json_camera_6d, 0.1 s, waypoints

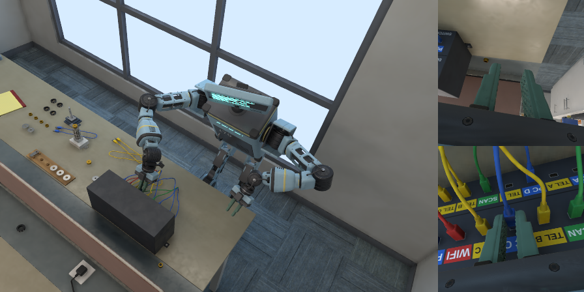R -396 221 1682, -34 85 41, 83 47 -31, 13. L 58 321 1605, -55 81 21, 69 58 -42, 27. Base. Camera 1568, 12 -68 -72
{"right": {"position": [-0.396, 0.221, 1.682], "rotation": [0.453, -0.235, 0.860, 0.825, 0.475, -0.305], "gripper": 0.013}, "left": {"position": [0.058, 0.321, 1.605], "rotation": [0.466, 0.088, 0.880, 0.692, 0.584, -0.425], "gripper": 0.027}, "base": [0.000, 0.000, 0.000]}

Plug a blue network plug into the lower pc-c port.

{"right": {"position": [-0.406, 0.233, 1.675], "rotation": [0.430, -0.182, 0.884, 0.826, 0.475, -0.304], "gripper": 0.000}, "left": {"position": [0.058, 0.320, 1.604], "rotation": [0.466, 0.088, 0.880, 0.692, 0.584, -0.425], "gripper": 0.027}, "base": [0.000, 0.000, 0.000]}
